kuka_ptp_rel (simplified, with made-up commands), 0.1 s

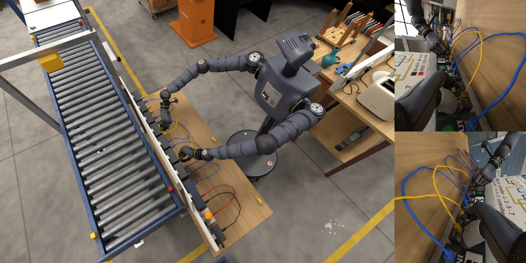R joints 73 42 -84 52 135 -47 -123, 725 -284 92, 64 7 -76, -7 100 3, 10, tips 16 30 123, 15 64 125, 7 44 64, -10 43 57, -22 41 52. L joints 98 6 -139 62 38 9 28, 721 -22 93, 66 -5 -75, 3 100 -4, 9, tips 15 -31 124, 15 -65 126, 7 -44 64, -10 -43 57, -22 -41 51. Torso joints 763. Base. Camera 850 426 1227, -24 -43 -87, -86 51 -2

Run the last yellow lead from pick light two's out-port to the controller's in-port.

R: PTP_REL {A1 0.01, A2 0.07, A3 -0.01, A4 0.12, A5 -0.02, A6 0.04, A7 0.04}
R: GRIP(11.2)
R: SET_thumb({thumb_x -0.6, thumb_y 1.1, thumb_z 0.4})
R: SET_middle({middle_x 0.0, middle_y -0.6, middle_z 4.7})
R: SET_ring({ring_x 0.0, ring_y -1.1, ring_z 3.7})
R: SET_little({little_x 1.2, little_y -1.4, little_z 3.8})
L: PTP_REL {A1 0.02, A2 0.05, A3 0.05, A4 0.10, A5 -0.01, A6 -0.07, A7 -0.05}
L: GRIP(11.9)
L: SET_ring({ring_x 0.1, ring_y 1.6, ring_z 4.6})
L: SET_little({little_x 1.2, little_y 1.3, little_z 3.6})
